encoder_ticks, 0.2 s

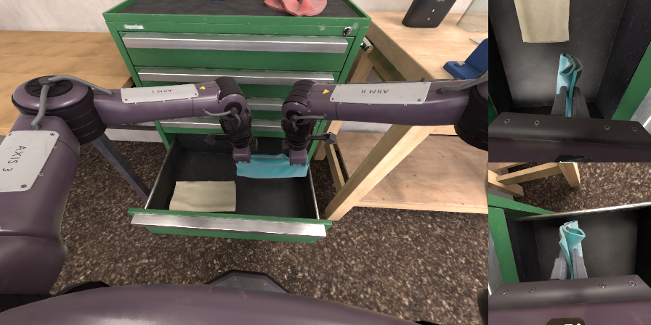R joints 105 19 -120 87 -70 0 66, 563 -131 597, 22 -17 -96, -98 -3 -21, 9. L joints 94 23 -102 88 -67 -4 66, 555 39 596, 21 -14 -97, 98 5 21, 10. Torso joints 410. Base. Head 6 52. Camera 131 7 1114, 61 6 -79, 10 -100 0
3248,2262,686,3040,1248,2051,2803,9,3113,2309,886,3044,1290,2001,2801,10,410,0,0,2048,2112,2635

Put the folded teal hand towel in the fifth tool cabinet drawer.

3262,2262,686,3046,1242,2061,2803,4,3126,2309,889,3046,1281,2009,2807,6,390,0,0,2048,2113,2635
